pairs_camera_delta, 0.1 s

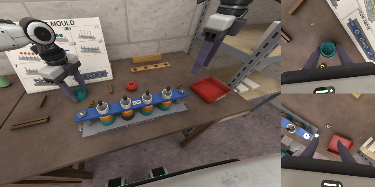R 237 -106 390, 0 67 74, 76 -48 44, 70. L -289 0 469, 0 67 74, 24 -72 66, 60. Base. Camera 1170, 0 -67 -74

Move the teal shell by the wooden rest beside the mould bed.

L: position x=+0 y=+0 z=+0 rotation rx=+0.1 ry=+0.0 rz=-0.1 grip=-12 | base forward=+0 left=+0 turn_left=+0.0
